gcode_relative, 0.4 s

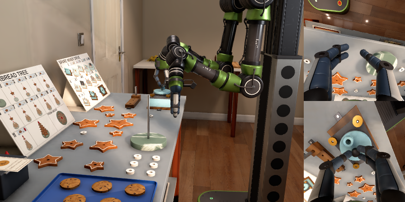R 468 -124 972, 0 0 -100, -80 60 0, 12, tips 0 -14 145, 12 14 146, -12 16 146. L 404 325 942, 0 0 -100, 1 100 0, 27, tips 0 22 146, 12 -21 146, -12 -21 146. Base. Camera 445 1555 1302, 4 -97 -25, -100 -5 1

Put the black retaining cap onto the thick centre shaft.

T1 G91 G1 X-0.5 Y0.2 Z-1.9 A0.0 B0.0 C0.0 S0.0
T2 G91 G1 X0.0 Y0.0 Z0.0 A0.0 B0.0 C0.0 S27.0
